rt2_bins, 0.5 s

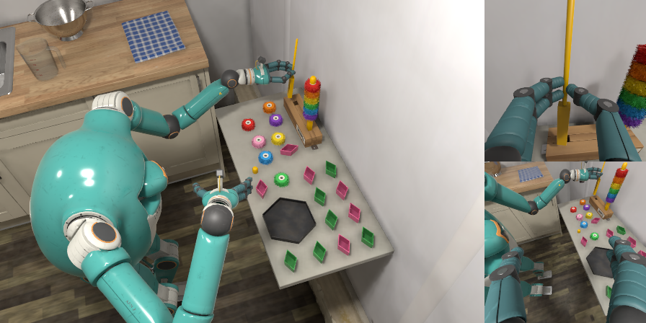R 367 -80 360, 3 81 -58, 100 -5 -2, 126, tips 0 -75 146, 12 74 147, -12 74 147. L 638 517 229, 99 15 -7, 14 -99 -7, 1, tips 0 10 145, 12 -9 147, -12 -9 147. Base. Camera 439 -786 1349, -1 62 -78, 100 -7 -7

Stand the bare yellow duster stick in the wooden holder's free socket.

0 128 128 128 128 128 128 0 128 128 128 128 128 128 128 128 128 143 132 115 119 113 142 255 128 128 128 128 128 128 128 128 128 128 128 128
